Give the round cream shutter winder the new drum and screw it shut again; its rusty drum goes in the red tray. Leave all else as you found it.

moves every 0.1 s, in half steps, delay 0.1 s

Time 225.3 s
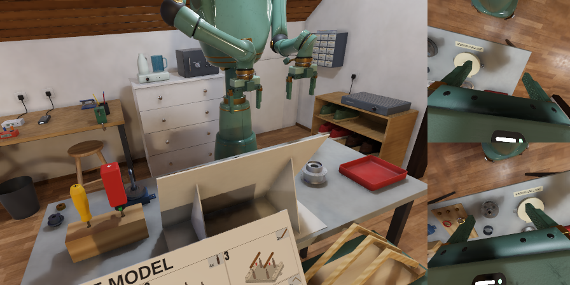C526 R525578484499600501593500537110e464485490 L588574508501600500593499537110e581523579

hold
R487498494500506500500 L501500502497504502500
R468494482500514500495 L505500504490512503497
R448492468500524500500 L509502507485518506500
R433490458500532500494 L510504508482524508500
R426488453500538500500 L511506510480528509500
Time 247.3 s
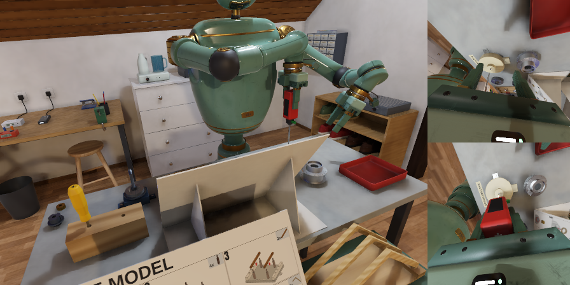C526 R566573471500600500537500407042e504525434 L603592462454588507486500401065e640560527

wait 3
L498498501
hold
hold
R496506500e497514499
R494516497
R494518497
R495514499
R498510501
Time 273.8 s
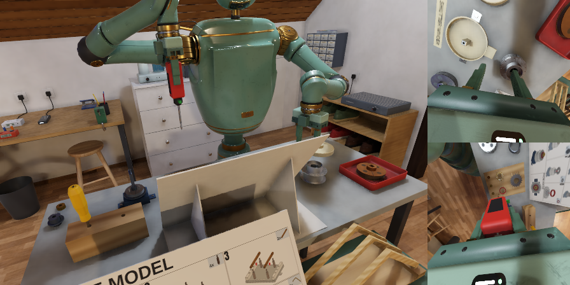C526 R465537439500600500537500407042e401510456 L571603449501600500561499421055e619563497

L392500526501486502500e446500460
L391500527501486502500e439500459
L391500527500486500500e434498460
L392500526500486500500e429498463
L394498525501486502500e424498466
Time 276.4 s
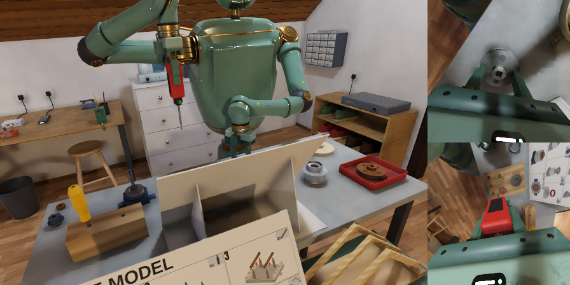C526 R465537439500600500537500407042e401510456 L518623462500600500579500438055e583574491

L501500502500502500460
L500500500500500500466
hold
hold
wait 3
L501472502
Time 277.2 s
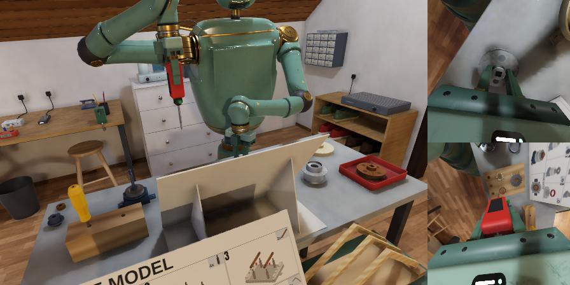C526 R465537439500600500537500407042e401510456 L518623462500600500578500438029e583574491

L501442502
L501414502
L504404502500502500500
L522412506500506500500e527446463
L546434510500514500500
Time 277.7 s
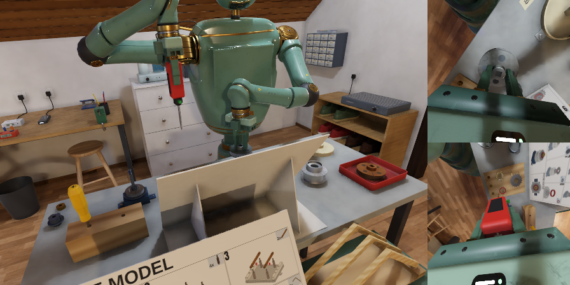C526 R465537439500600500537500407042e401510456 L520604463500600500577500436029e587563482

L574462515502522499500
L595482519502530499500e585494522
L605494521502534499500e592508541
L609498524502534499500e593510552
L608498522499532498500e590506558
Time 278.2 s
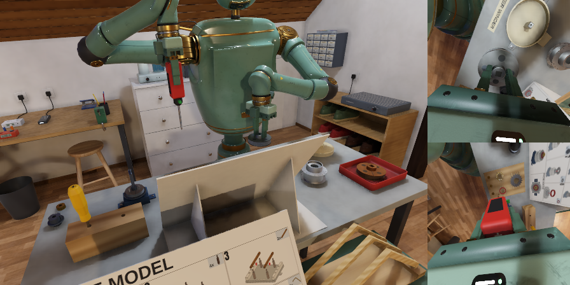C526 R465537439500600500537500407042e401510456 L543599467499600500558500419029e609562489

L608500522499534498500e585508569
L604506520502532499500e574510575
L592514518502528499500e558516575
L558536512501516497500e524532565
L522554506
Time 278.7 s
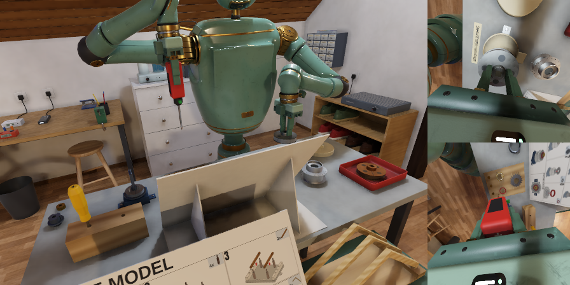C526 R465537439500600500537500407042e401510456 L565601471499600500537500407029e624564504

L504552502
L501534502
L501518502
hold
hold
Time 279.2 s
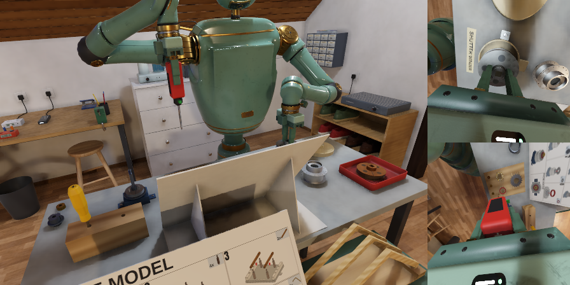C526 R465537439500600500537500407042e401510456 L567610472500600500537500407029e622572513

hold
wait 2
L500500500500502500500
L499504498
L499506498500502500500
L499508498
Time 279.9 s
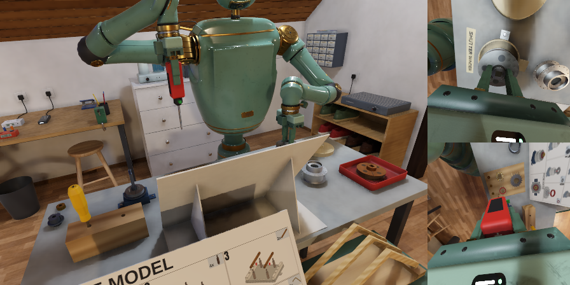C526 R465537439500600500537500407042e401510456 L566611471500600500536500407029e622573513

L500508500
L500510500
L501510502
L500498500
hold
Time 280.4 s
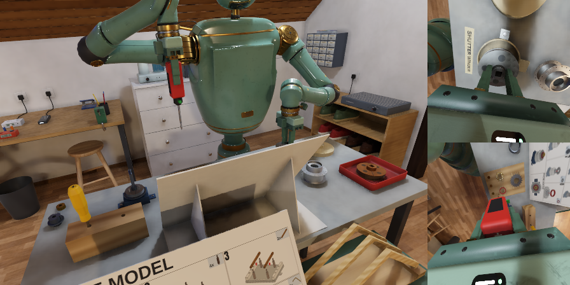C526 R465537439500600500537500407042e401510456 L566613471501600500535500406029e621574514

hold
hold
hold
L501498502
hold
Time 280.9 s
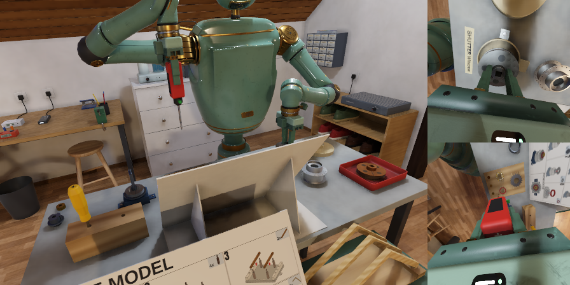C526 R465537439500600500537500407042e401510456 L566613471500600500535500406029e621574514

L504498502
L504500502
L504504502
L503508501
L503510501
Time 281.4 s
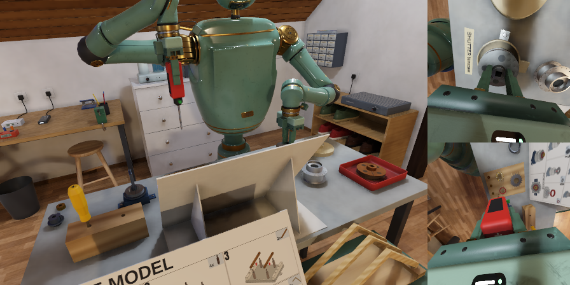C526 R465537439500600500537500407042e401510456 L567613471500600500535500406029e622574514

L503510501
L501510502
L501510502
L502510503
L503510501
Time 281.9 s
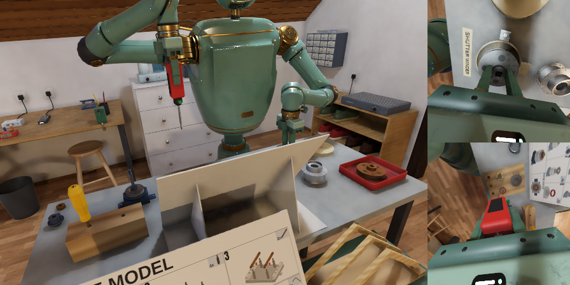C526 R465537439500600500537500407042e401510456 L567616471500600500535500406029e621576516

L503510501
L503510501
L501510502
L502512503
L502510503
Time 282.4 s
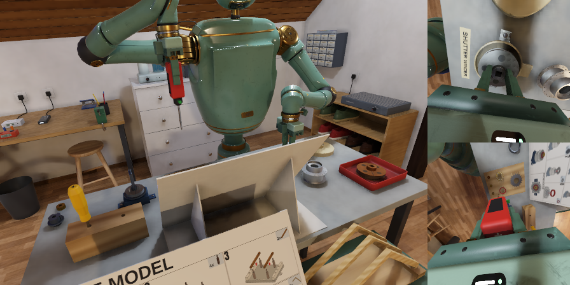C526 R465537439500600500537500407042e401510456 L567619471500600500535500406029e619578518

L503510501
L503510501
L503510501
L503510501e493510511
L501510502e493510511
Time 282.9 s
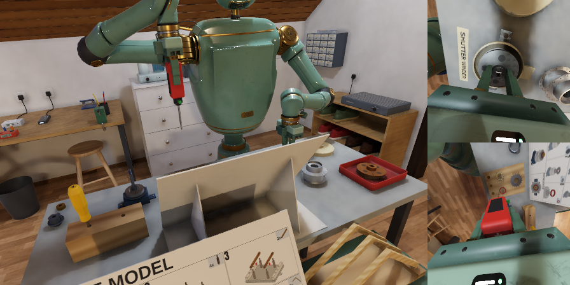C526 R465537439500600500537500407042e401510456 L567622471500600500535500406029e618579520

L501498502500500500500e502498499
Le505496497
hold
hold
hold
hold
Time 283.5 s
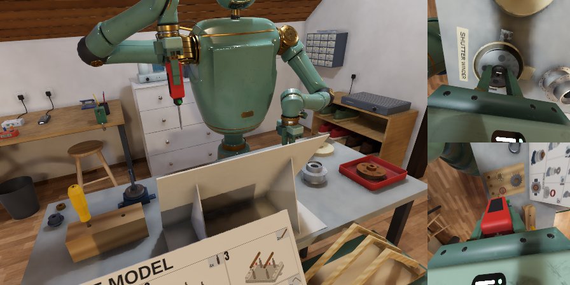C526 R465537439500600500537500407042e401510456 L567622471500600500535500406029e618579520

L501500502500500500521
hold
hold
hold
L501496502500502500507
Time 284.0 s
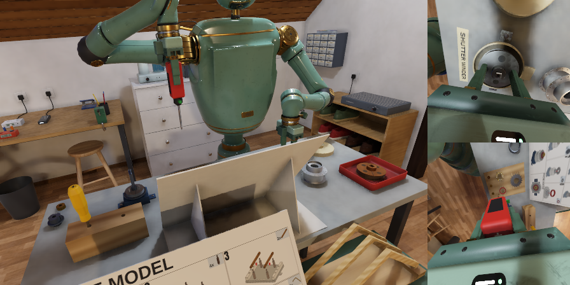C526 R465537439500600500537500407042e401510456 L567622471500600500535500407050e618579520

L501474502
L503448501500500500508
L512434505
L529432513
L558454524
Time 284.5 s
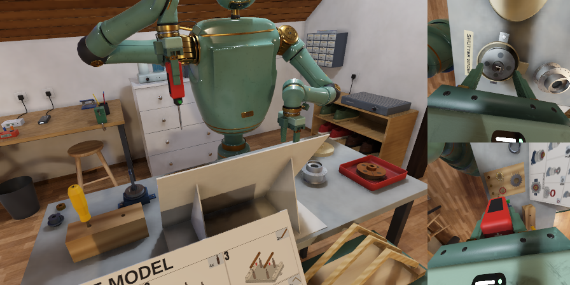C526 R465537439500600500537500407042e401510456 L569611472500600500535500406065e623574516

L585480534e556476564
L598496540e553484590
L602500542e550478596
L602502539e545470596
L597504538
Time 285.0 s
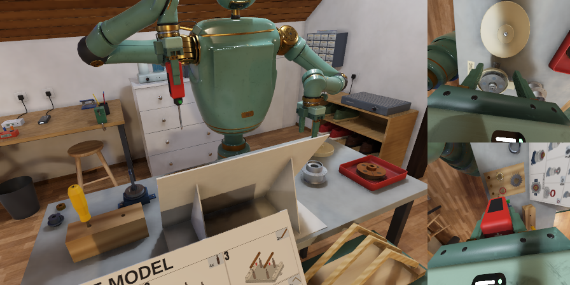C526 R465537439500600500537500407042e401510456 L591607481500600500535500406065e637566531

L573516529
L546532519
L521536508
L506530503
L501518502
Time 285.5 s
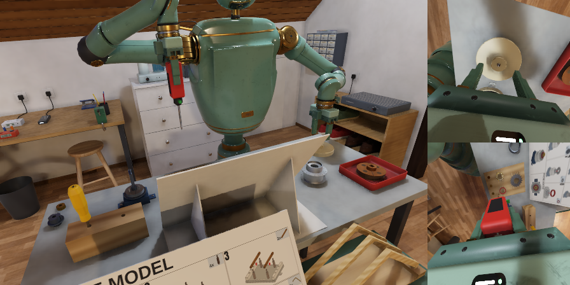C526 R465537439500600500537500407042e401510456 L605613486500600501535501406065e642562547

hold
hold
hold
hold
L497514499
L497528499
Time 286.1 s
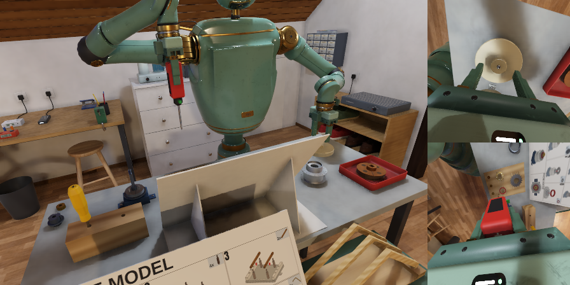C526 R465537439500600500537500407042e401510456 L605616486500600500535500406065e640563548

L498534501
L499532503
L498526504e486518508
L497518502
hold
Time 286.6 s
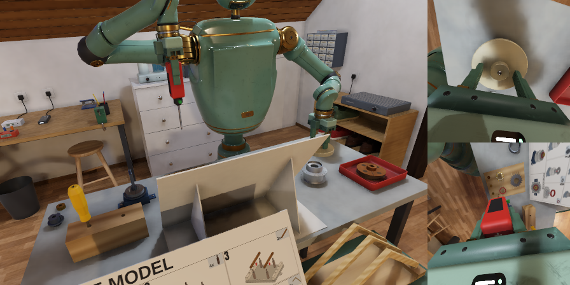C526 R465537439500600500537500407042e401510456 L604623486500600501535501406065e638567550

L500502500
hold
L501500502500500500460
L501500502500500500460
L500498500500500500460
L500498500500500500461
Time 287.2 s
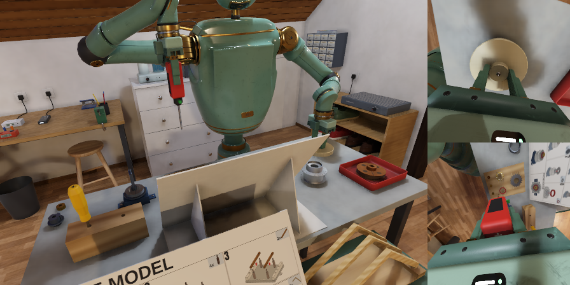C526 R465537439500600500537500407042e401510456 L604624486500600500535501406039e637568550

hold
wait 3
L500472500
L500444500
L497428499
L490428499500500500500
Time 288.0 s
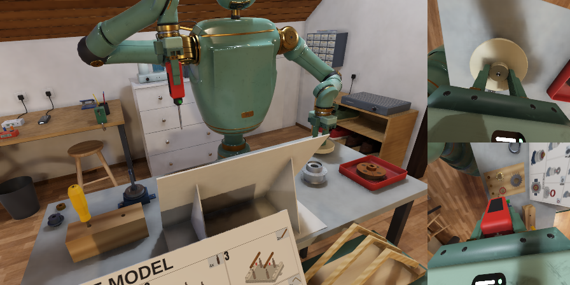C526 R465537439500600500537500407042e401510456 L604618486500600500535500406039e639565549

L468444489
L443464478
L418484467e471528420
L403496462e455536408
L395502460e448534403
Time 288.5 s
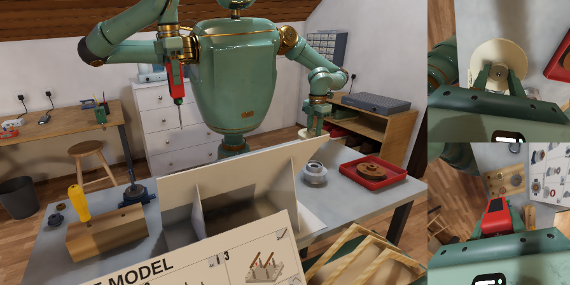C526 R465537439500600500537500407042e401510456 L591606481500600500535500406039e637566531

L394502463e443524404
L405504465e445518419
L423508471e447518441
L450526483
L478542494
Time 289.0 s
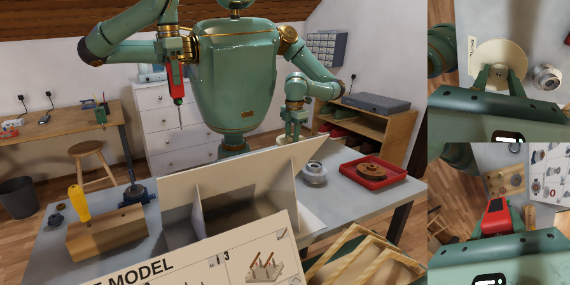C526 R465537439500600500537500407042e401510456 L569608473501600500535500406039e625570513

L496542500
L501532502
L501518502
hold
hold
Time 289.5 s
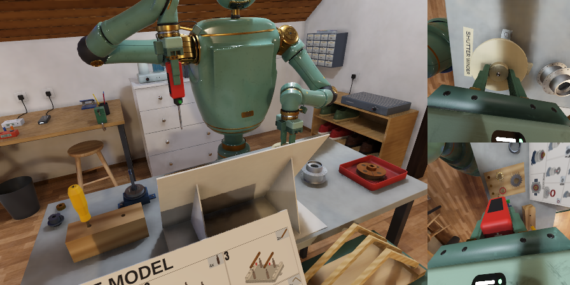C526 R465537439500600500537500407042e401510456 L566616472500600500535500406039e620576517

hold
hold
L499502498
L499508494
L500510496
L501510497
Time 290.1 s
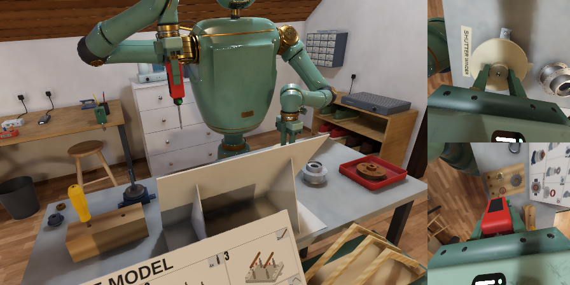C526 R465537439500600500537500407042e401510456 L566618471500600500535500406039e619577517

L500508500
L501506502
hold
hold
hold
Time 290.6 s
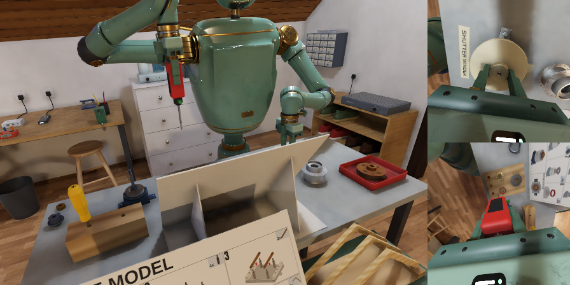C526 R465537439500600500537500407042e401510456 L566619471500600500535500406039e619578518

hold
L498504501e493508504
L498508501
L500508500
L500504500
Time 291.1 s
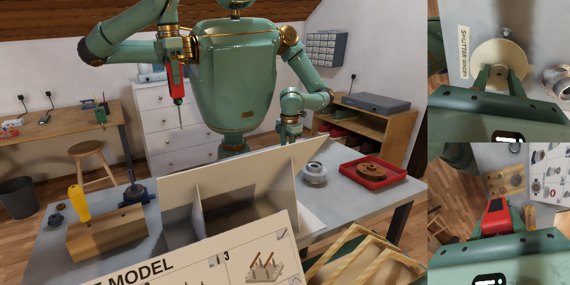C526 R465537439500600500537500407042e401510456 L566620471500600500535500406039e618579518

hold
L500500500500500500521
hold
hold
hold
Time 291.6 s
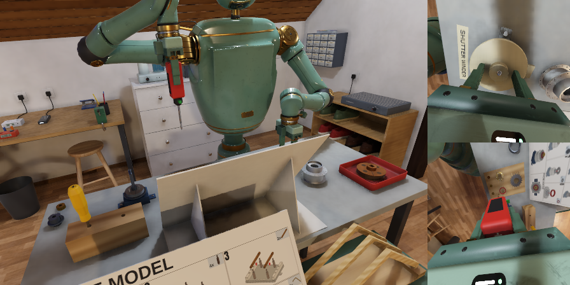C526 R465537439500600500537500407042e401510456 L566621471500600500535500406060e617579519

hold
hold
L499500503500500500490
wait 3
L500498500500500500493
hold
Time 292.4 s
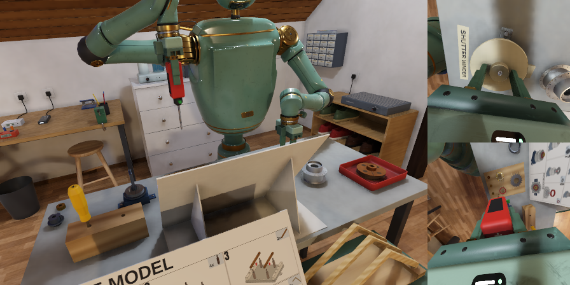C526 R465537439500600500537500407042e401510456 L566621471500600500535500406050e617579519

hold
hold
L500500500500500500493
hold
hold
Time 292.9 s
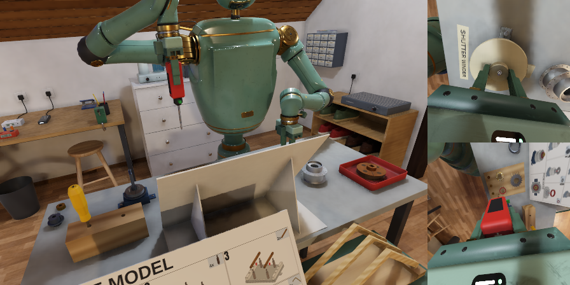C526 R465537439500600500537500407042e401510456 L566621471500600500535500406040e617579518

L501500502
L501500502498500501490
L501500502498500501490
L500500500500500500490
hold
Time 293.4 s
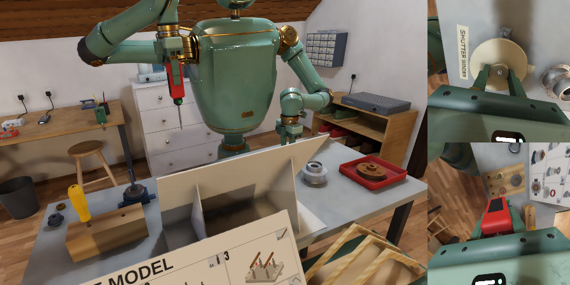C526 R465537439500600500537500407042e401510456 L566621471500600500535500406039e618579519

L500498500
L501496502
L501494502
L501494502
L501494502
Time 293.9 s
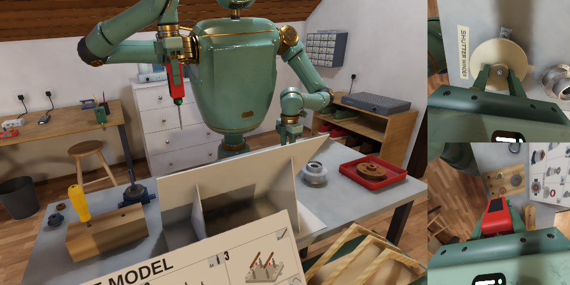C526 R465537439500600500537500407042e401510456 L566620471500600500535500406039e618579518

L501494502
L501494502
L501494502
L501492502
hold
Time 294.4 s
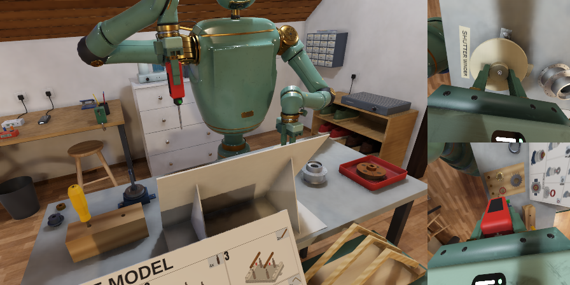C526 R465537439500600500537500407042e401510456 L566619471500600500535500406039e618578518

L501496502
hold
hold
L500498500
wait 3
L498502501
L496504500
L497508499
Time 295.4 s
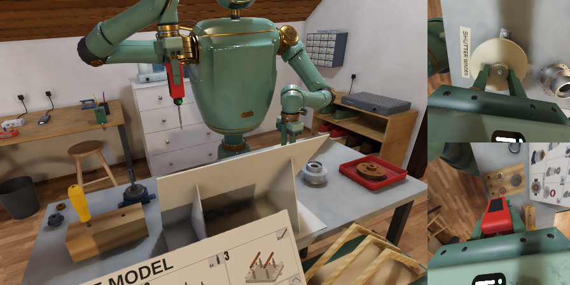C526 R465537439500600500537500407042e401510456 L566618471500600500535500406039e619578518

L500508500
L501508502
L501506502
L501504502
L500502500
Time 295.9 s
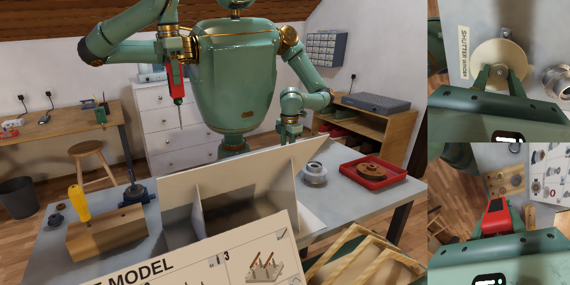C526 R465537439500600500537500407042e401510456 L566620471500600500535500406039e618579519

hold
L498500501500500500516
hold
hold
hold
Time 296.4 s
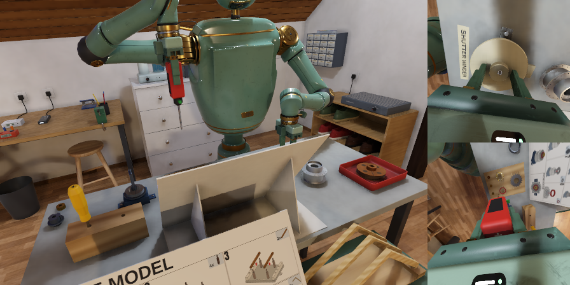C526 R465537439500600500537500407042e401510456 L566621471500600500535500406055e618579519

L501496502
L501484502
L500472500
L500466500
L501466502500500500497e510486485
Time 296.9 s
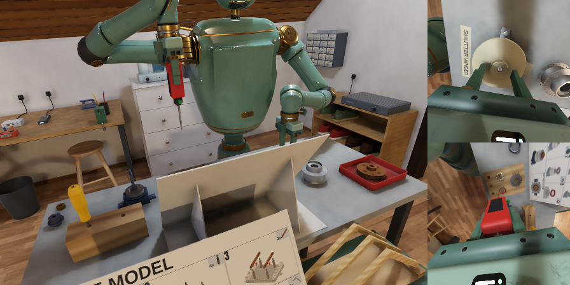C526 R465537439500600500537500407042e401510456 L566617471500600500535500406055e619577517

L501474502498500504500
L501484502496500509495
L501494502495500512500
L503498501496500514496
L503500501495498515500
